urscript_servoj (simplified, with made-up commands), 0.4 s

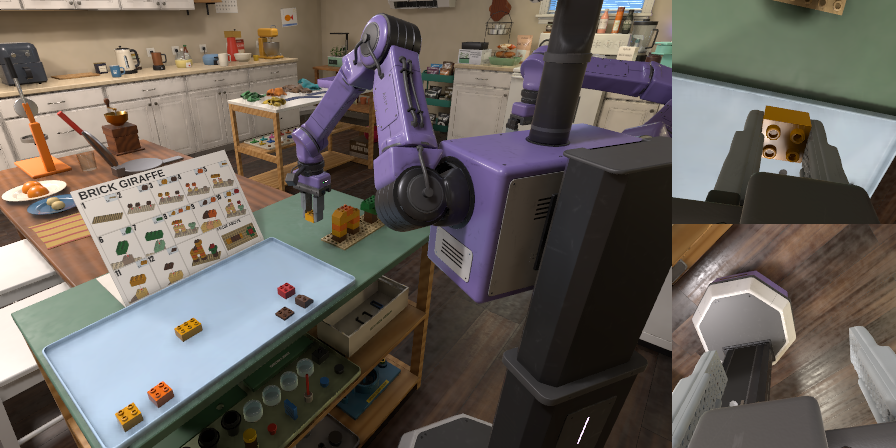R joints 155 70 51 129 79 119 -167, 355 -260 291, 0 0 -100, 0 -100 0, 94. L joints 146 -9 -15 107 36 -51 -71, 486 300 136, 0 1 -100, -87 -50 0, 31. Torso joints 688. Base. Camera -465 564 618, 84 -29 -46, -34 -94 -2
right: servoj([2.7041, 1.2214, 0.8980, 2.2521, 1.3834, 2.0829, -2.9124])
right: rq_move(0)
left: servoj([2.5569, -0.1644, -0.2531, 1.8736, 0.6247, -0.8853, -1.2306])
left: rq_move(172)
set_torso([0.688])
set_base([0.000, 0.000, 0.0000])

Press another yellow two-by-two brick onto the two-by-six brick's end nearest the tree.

right: servoj([2.7042, 1.2219, 0.8980, 2.2510, 1.3838, 2.0830, -2.9136])
left: servoj([2.4515, -0.2292, -0.0608, 1.5902, 0.5564, -1.0313, -0.8607])
left: rq_move(197)
set_base([0.000, 0.000, -0.0002])
